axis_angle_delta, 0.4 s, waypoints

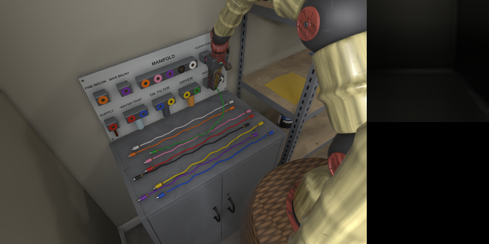R 796 -110 149, 19 3 -98, 18 -98 0, 21. Base. Camera -45 309 781, 71 -19 -68, -36 -93 -11

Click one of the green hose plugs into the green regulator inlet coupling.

position: -0.7 -0.1 -0.3; rotation: -0.06 -0.12 -0.99 1.4
base: 0.0 0.0 0.0
